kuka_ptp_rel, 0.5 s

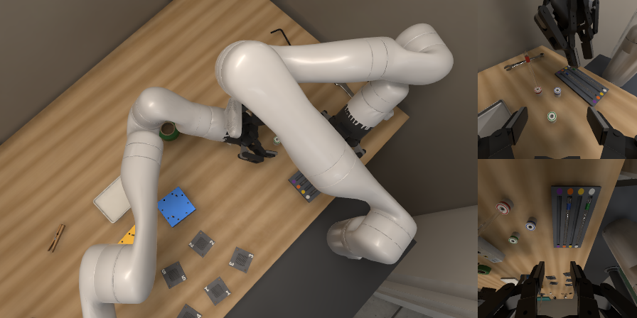R joints 5 58 104 128 -41 107 -149, 258 -412 121, 4 50 -86, -100 7 0, 40. L joints 44 75 -9 28 -47 81 98, 378 -360 99, -58 -58 -57, -71 71 0, 85. Camera 243 -115 950, 17 -17 -97, -71 -70 0

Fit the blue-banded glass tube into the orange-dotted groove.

END
